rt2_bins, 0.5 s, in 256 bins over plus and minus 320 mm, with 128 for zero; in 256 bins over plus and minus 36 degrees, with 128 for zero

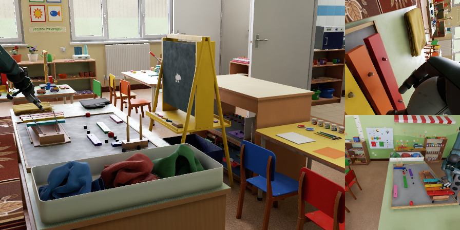R 91 607 105, 48 32 -82, -64 76 -8, 21, tips 15 22 124, 15 72 125, 7 44 66. Base. Camera 1193 -979 534, -25 93 -25, 97 26 0

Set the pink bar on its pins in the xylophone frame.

0 128 128 129 128 128 128 188 128 126 128 128 129 128 128 127 130 128 128 128
